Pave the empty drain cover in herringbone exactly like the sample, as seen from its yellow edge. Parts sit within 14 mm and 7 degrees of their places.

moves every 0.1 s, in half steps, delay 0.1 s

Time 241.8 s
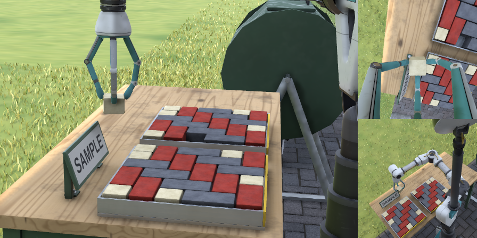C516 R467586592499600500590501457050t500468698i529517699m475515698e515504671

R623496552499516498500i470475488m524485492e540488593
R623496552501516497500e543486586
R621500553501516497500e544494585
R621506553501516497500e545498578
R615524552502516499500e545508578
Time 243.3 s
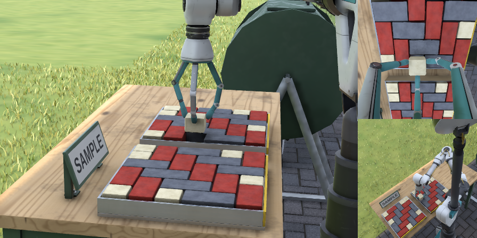C516 R512604613500600500578500437051t500467698i529516699m475515698e530511701

Rt501525493
hold
Rt501525494m521487493
hold
R499498498
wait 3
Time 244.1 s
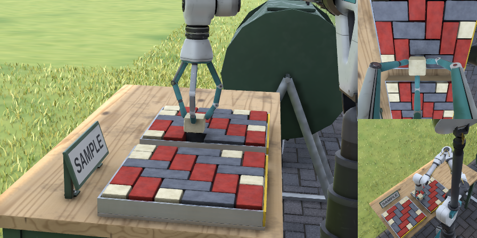C516 R512604613500600500578500437051t500467698i529516699m475514698e530511701

R501496497
Rt501525493i469475487m520487493
hold
R503500498
R503506498498500501500t501525494i470475487m519487493
R504518500
R503530501
R503538501
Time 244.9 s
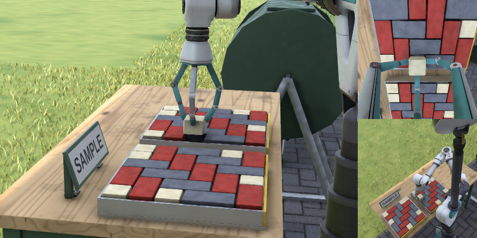C516 R512607613500600499578500437051t500467698i529516699m475514698e530513701

R502540499t501524494m519487494
R501532497
R502524496
R501514497t501513497i484487495m509494497
R503508498t500501500i500500501m501500500
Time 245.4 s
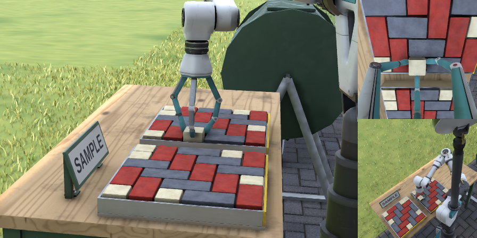C516 R512614613500600499578500437051t500466698i529516699m475514698e529518701

R502502496t500499500i501500500m499500500
R503496493t500499500i502501500m499501500e500494496
R502496492t500499500i502501500m499501500
Rt500498500i503502500m497502500
Rt500495500i505503500m492505500
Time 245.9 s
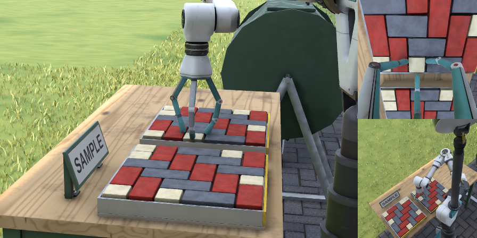C516 R512614612500600499578500437057t500464698i532517699m472516699e528517700

Rt500496501m492505501
Rt500497501i503503501
hold
R503494501
R501490506i501502500
R501478521
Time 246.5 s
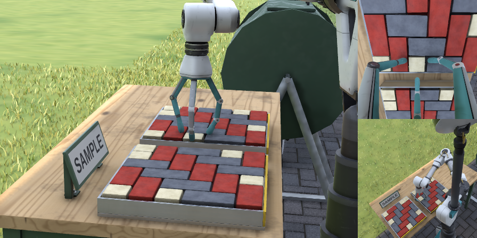C516 R512614613500600499578500437069t500459699i536520700m465520700e529517700

R499464540
R499448564t500494500i504502500m495503500
R499434580t500489500i509505500m490506500
R501420591t500485500i513507500m487508500
R503410594t500488500i511506500m489506500
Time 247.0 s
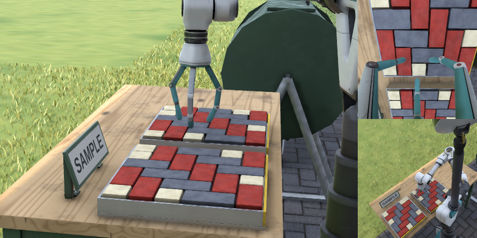C516 R511605624499600499578500437086t500450699i542525700m457524700e540512712

R505408593
R507414594e594480563
R509428593e597486561
R512442593
R516456593
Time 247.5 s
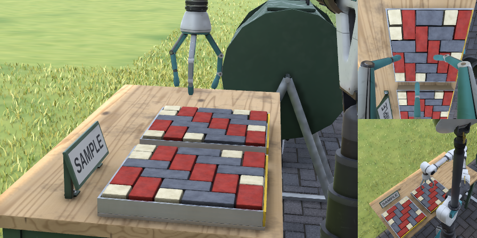C516 R512588645499600498578500437104t500441699i551529700m449529700e560508726

R518468592
R521480590
R521488585
R519494575
R517498560
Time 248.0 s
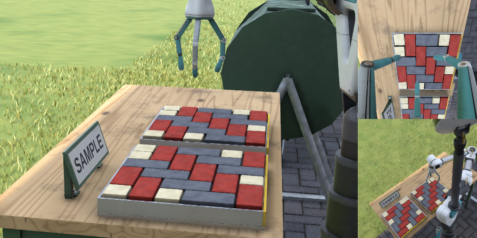C516 R516582664500600498578499437104t500441699i551529700m449529700e578514734

R514498543
R510498524
R506498510
hold
R502498499
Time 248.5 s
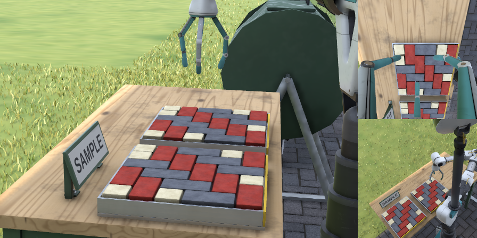C516 R518583672500600499578500437104t500441699i551529700m449529700e584517736

hold
hold
hold
hold
hold
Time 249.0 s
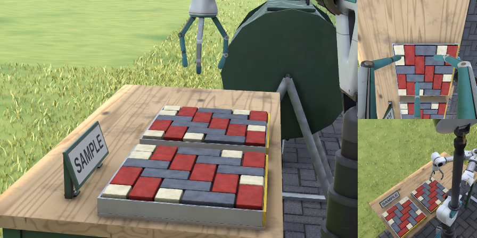C516 R518583672500600499578500437104t500441699i551529700m449529700e584517736

hold
hold
hold
hold
hold
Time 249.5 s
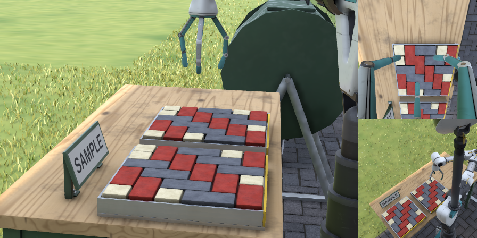C516 R518583672500600499578500437104t500441699i551529700m449529700e584517736

done
